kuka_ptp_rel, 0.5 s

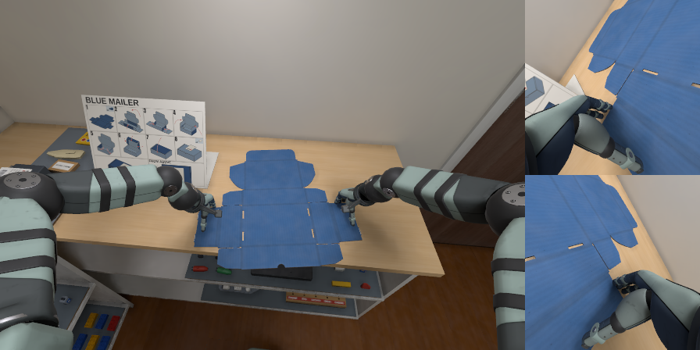R joints 99 28 42 75 26 -3 -54, 588 -213 842, -19 -6 -98, 93 32 -20, 81, tips 13 -10 103, 18 90 104, 3 91 105, -11 90 102. L joints 92 43 61 95 45 21 -42, 524 225 842, -19 0 -98, -98 2 19, 81, tips 13 10 103, 18 -90 104, 3 -97 104, -11 -90 102. Torso joints 781. Base. Head 6 49. Camera 133 8 1512, 66 7 -75, 11 -99 0

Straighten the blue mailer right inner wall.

R: PTP_REL {A1 4.24, A2 7.31, A3 -1.54, A4 17.96, A5 1.65, A6 12.51, A7 6.41}
R: SET_middle({middle_x 0.8, middle_y -1.3, middle_z 0.5})
L: PTP_REL {A1 1.10, A2 2.66, A3 -1.36, A4 5.17, A5 -1.23, A6 0.96, A7 -3.52}
L: SET_middle({middle_x 0.7, middle_y 6.5, middle_z 1.0})
